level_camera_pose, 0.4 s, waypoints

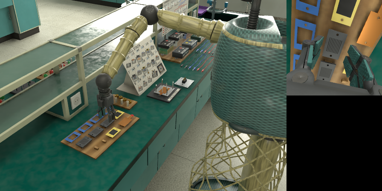R -215 1034 1416, 0 100 0, 84 0 -54, 60. Base. Camera 1934, 0 53 85, 100 0 0
R446758604500600500584500446060 B500500500

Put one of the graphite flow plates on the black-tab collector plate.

R446767605499600500584501446060
